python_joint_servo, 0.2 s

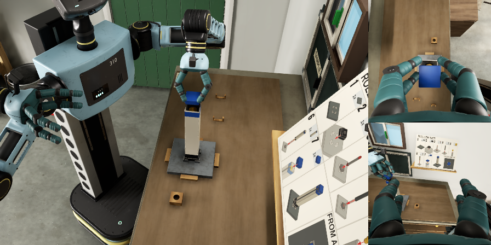R joints 26 60 50 136 -79 89 -81, 352 -299 445, 85 49 -19, 51 -85 12, 112, tips 19 -66 131, 19 66 131, -19 66 131, -19 -66 131. L joints 91 34 -51 105 -85 98 -78, 454 53 312, 26 -43 -86, -86 -50 0, 29, tips 18 22 131, 19 -22 131, -19 -28 132, -19 28 132. Torso joints 630. Base. Camera 919 -571 993, -44 55 -71, 79 62 -1
right.servo_j([0.451, 1.042, 0.881, 2.365, -1.387, 1.547, -1.414])
right.gripper.move(0.112)
right.move_thumb(0.019, -0.066, 0.131)
right.move_index(0.019, 0.066, 0.131)
right.move_middle(-0.019, 0.066, 0.131)
right.move_ring(-0.019, -0.066, 0.131)
left.servo_j([1.588, 0.601, -0.898, 1.835, -1.488, 1.709, -1.356])
left.gripper.move(0.029)
left.move_thumb(0.018, 0.022, 0.131)
left.move_index(0.019, -0.022, 0.131)
left.move_middle(-0.019, -0.028, 0.132)
left.move_ring(-0.019, 0.028, 0.132)
torso.move(0.630)
base.move(0.000, 0.000, 0.000)

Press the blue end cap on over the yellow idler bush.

left.servo_j([1.589, 0.586, -0.906, 1.822, -1.498, 1.703, -1.358])
left.move_thumb(0.019, 0.023, 0.131)
left.move_middle(-0.019, 0.003, 0.120)
left.move_ring(-0.019, -0.004, 0.120)
